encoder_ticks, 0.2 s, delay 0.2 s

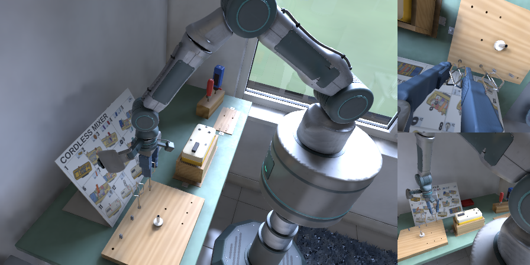R joints -19 51 98 0 32 26, 569 180 923, -1 0 -100, 13 99 -1, 27. Torso joints 319. Base. Camera 351 767 1661, 8 -75 -66, -97 -20 10
1837,2623,3165,2046,2408,2344,27,319,0,0,2048

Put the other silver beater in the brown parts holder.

1838,2636,3162,2045,2398,2344,0,319,0,0,2048
